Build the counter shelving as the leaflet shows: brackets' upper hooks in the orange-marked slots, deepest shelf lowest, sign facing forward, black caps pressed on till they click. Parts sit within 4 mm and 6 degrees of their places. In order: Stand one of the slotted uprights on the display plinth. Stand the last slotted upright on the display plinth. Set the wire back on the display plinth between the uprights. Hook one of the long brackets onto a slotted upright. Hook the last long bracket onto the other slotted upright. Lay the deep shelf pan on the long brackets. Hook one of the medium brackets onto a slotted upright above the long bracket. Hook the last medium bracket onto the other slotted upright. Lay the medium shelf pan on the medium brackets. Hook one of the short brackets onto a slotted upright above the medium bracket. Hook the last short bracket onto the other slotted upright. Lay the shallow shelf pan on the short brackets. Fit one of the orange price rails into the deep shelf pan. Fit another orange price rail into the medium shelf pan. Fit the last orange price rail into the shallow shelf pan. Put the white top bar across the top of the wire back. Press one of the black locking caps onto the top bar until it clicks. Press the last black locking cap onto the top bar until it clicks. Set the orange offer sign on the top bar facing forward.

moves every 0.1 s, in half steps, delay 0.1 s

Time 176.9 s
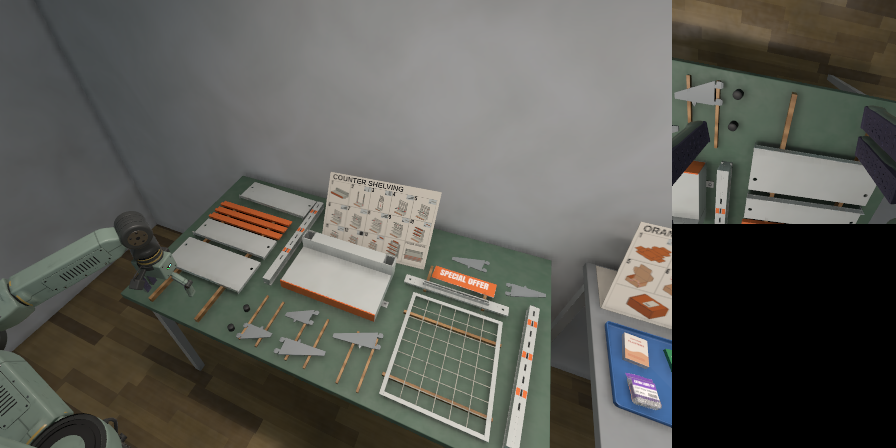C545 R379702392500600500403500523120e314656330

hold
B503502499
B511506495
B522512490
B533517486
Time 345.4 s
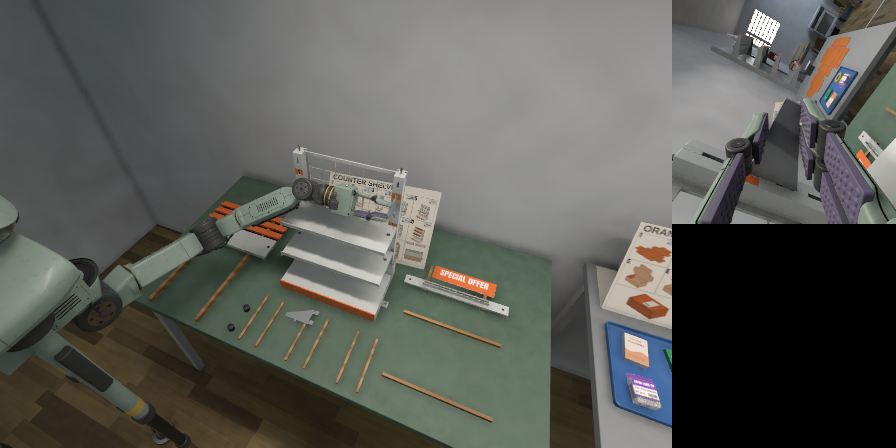C545 R530664429591499459482589459027e392701444

R499510502502498501500
hold
R501504504500500500500
hold
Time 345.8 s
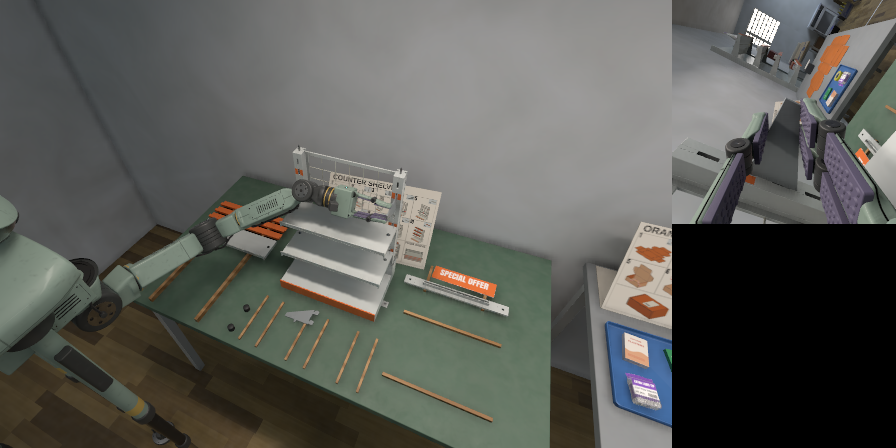C545 R530665429591499459483590459027e392702444

hold
R499502498
R498502493499500502511
R498502493
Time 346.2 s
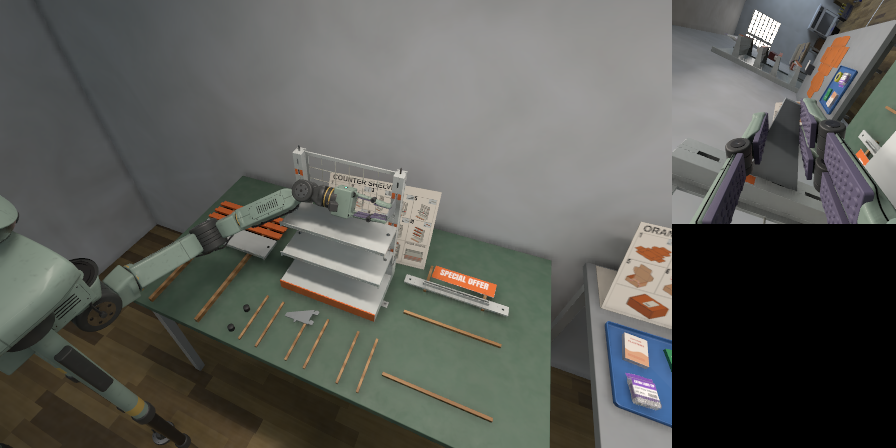C545 R530665429591499459482590459028e391702445

hold
hold
R496500501
R477500506
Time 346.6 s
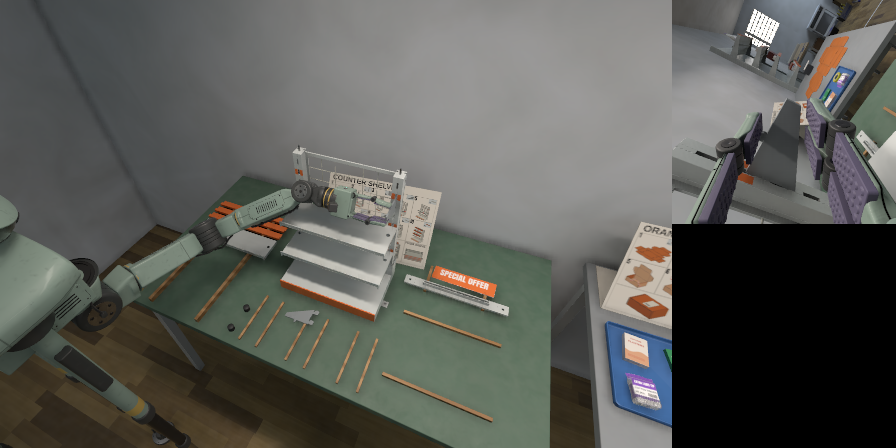C545 R529665428591500459482589459038e391702445

R459500511
R454498516
R462498516
R478500511500500500500
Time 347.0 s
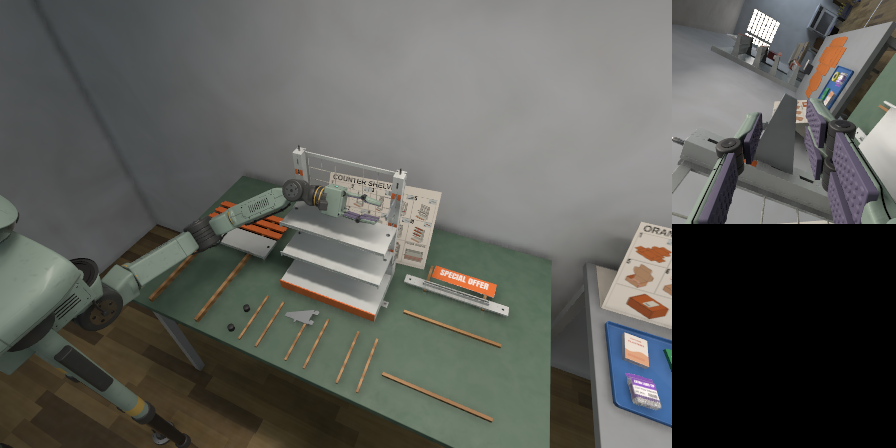C545 R521665431591500460482589459038e383704450

hold
hold
hold
R488506490508502500512
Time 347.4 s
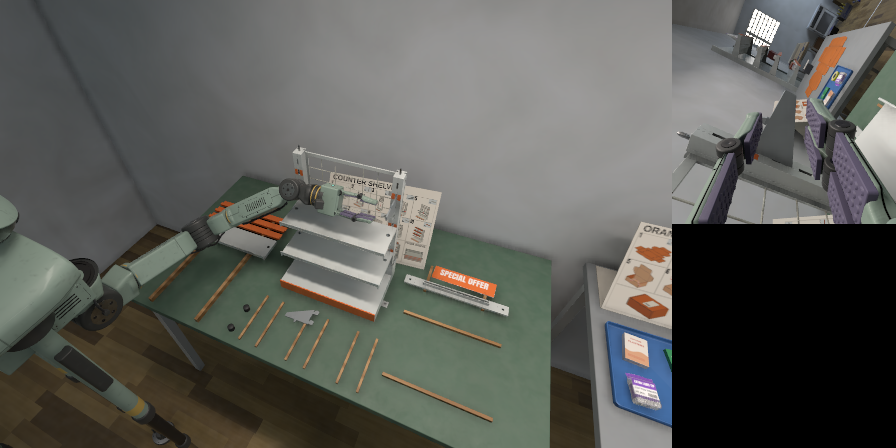C545 R520665432591500460482589459038e383705450

R473514478518504503500
R458522465529508506500
R446528456539510509500
R432540446551514510500
